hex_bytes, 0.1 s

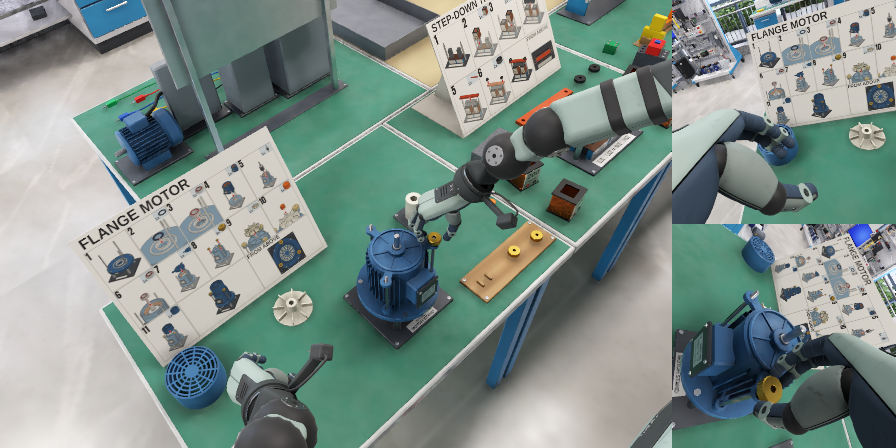R 107 712 550, 0 100 0, -100 0 7, 27, tips 13 19 105, 20 58 105, 5 59 106, -9 35 51. L -154 673 293, 21 86 47, 91 0 -41, 38, tips 13 -14 104, 20 -65 106, 5 -65 106, -8 -34 56. Base. Camera 902, -7 77 64, 100 10 0

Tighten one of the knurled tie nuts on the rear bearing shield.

7FA8017F981480A569AA68008008008008008008008008008007FB818800800800800800800868800800800800800800800800800800800800800800800
